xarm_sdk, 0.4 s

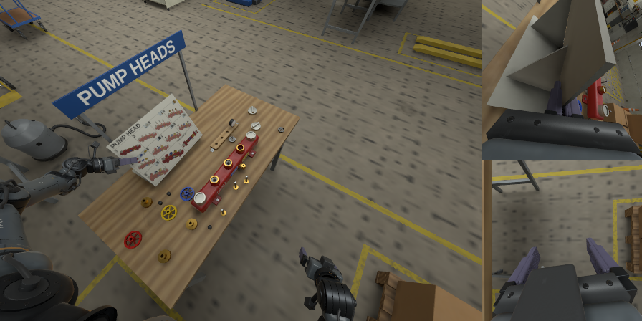R 348 -220 1009, 48 0 -88, 0 -100 0, 94. L 390 684 1019, 74 -39 -55, -8 -86 50, 7. Base. Head 25 60. Camera 221 28 1745, 46 21 -86, 42 -91 0
right.set_servo_cartesian([348.1, -219.9, 1009.5, -179.8, -28.4, 0.0])
right.set_gripper_position(850)
left.set_servo_cartesian([389.9, 683.7, 1018.8, 137.4, -42.0, 26.3])
left.set_gripper_position(64)
base.move(0.0, 0.0, 0.0)
head.move(24.9, 59.5)

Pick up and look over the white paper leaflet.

right.set_servo_cartesian([348.5, -219.2, 1009.5, -179.8, -28.4, 0.0])
left.set_servo_cartesian([400.7, 666.8, 1022.8, 137.0, -43.0, 26.9])
left.set_gripper_position(0)
